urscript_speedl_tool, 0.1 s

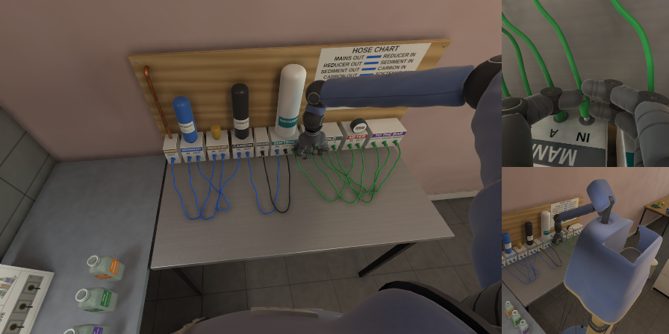R 278 801 715, 19 97 17, -98 18 5, 2, tips 0 -15 159, 15 4 160, -15 15 161. Base. Head -9 51. Camera 890, 0 78 63, 100 0 0

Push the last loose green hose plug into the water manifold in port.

speedl(in_tool([-0.005, 0.001, 0.004, 0.00, 0.00, 0.00]), a=5)
rq_move(255)
set_thumb([0.000, 0.021, -0.015])
set_index([0.000, -0.016, -0.010])
set_middle([0.000, -0.015, -0.009])
set_base([0.000, 0.000, 0.00])
set_head([0.00, 0.00])
